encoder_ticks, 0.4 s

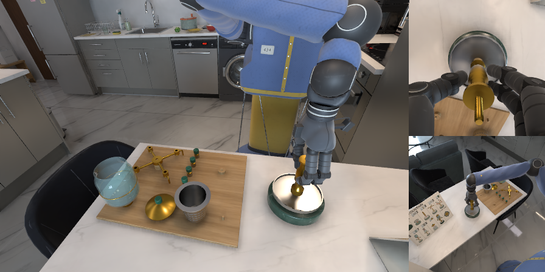R joints 112 1 -109 80 -76 25 144, 802 168 919, 0 0 -100, 91 41 0, 30, tips 0 -27 176, 15 25 178, -15 26 178. Torso joints 546. Base. Camera 1258 102 1343, -72 -36 -59, -40 92 -7
3325,2059,805,2955,1187,2332,3688,30,0,-27,176,15,25,178,-15,26,178,546,0,0,2048

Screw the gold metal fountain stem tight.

3375,2043,726,2971,1273,2390,3188,31,0,-27,176,15,25,178,-15,25,178,545,0,0,2048
